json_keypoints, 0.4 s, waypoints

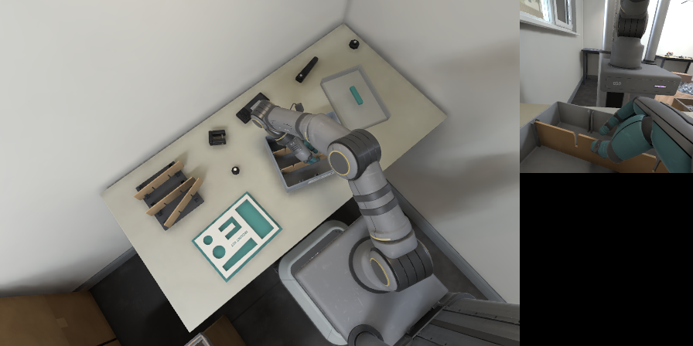R 403 -95 69, -28 -58 -76, -92 38 6, 4, tips 13 28 105, 13 52 105, 6 36 59. Base. Camera 218 245 992, 26 -17 -95, -62 -78 -3
{"arm": {"points": [436.9, -24.7, 160.6, 413.7, -99.1, 68.6, 391.7, -90.1, 70.0], "thumb": [13.1, 27.7, 104.5], "index": [12.9, 52.5, 105.4], "middle": [5.6, 35.7, 59.0]}, "base": [0.0, 0.0, 0.000]}

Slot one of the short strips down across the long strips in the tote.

{"arm": {"points": [434.7, 43.6, 184.2, 446.9, -36.4, 94.8, 423.6, -38.0, 96.1], "thumb": [12.7, 27.5, 104.6], "index": [12.9, 51.5, 105.4], "middle": [5.6, 35.7, 61.7]}, "base": [-0.1, 0.1, 0.000]}
